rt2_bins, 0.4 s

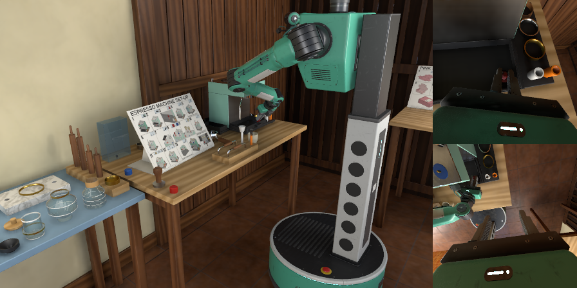R 455 -361 405, 1 1 -100, 0 -100 -1, 61. L 550 -196 56, 64 -20 -75, -29 -96 0, 12. Base. Camera -504 1463 628, 60 -72 -35, -77 -64 -2

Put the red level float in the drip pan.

0 128 128 128 128 128 128 113 128 128 130 128 128 128 198 128 128 128
